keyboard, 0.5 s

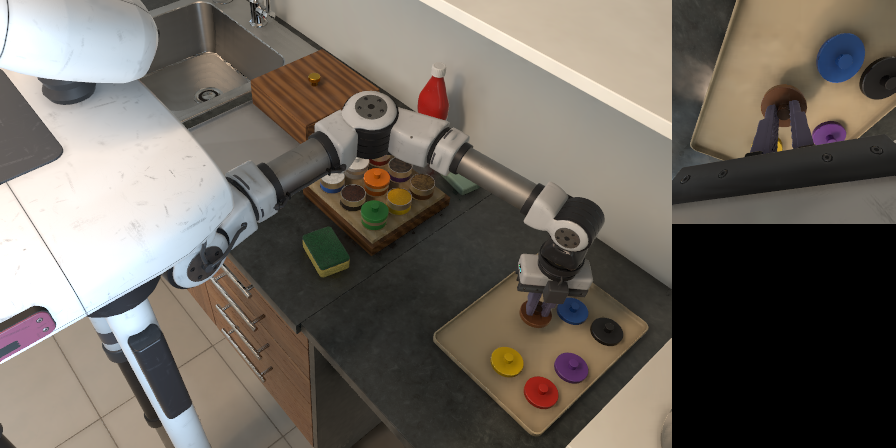R 369 895 600, 0 100 0, 99 0 -11, 15. Base. Camera 951, 1 75 67, 100 -1 0

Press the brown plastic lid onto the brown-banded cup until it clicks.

> a58 r27 w102 x15
